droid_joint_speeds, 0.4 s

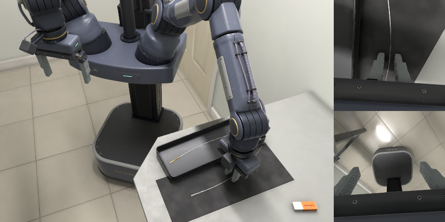R joints -29 34 10 83 -22 77 45, 446 5 241, 0 0 -100, 0 -100 0, 110. L joints 25 46 -14 69 -8 55 -72, 505 503 22, 0 -1 -100, 67 74 -1, 18. Torso joints 492. Camera 957 432 731, -66 -18 -73, -26 97 0

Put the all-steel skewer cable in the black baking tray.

[0.00, 0.00, 0.00, 0.00, 0.00, 0.00, 0.00, 0.00, 0.02, 0.04, 0.00, -0.01, 0.00, -0.03, 0.00, 0.84, 0.000]
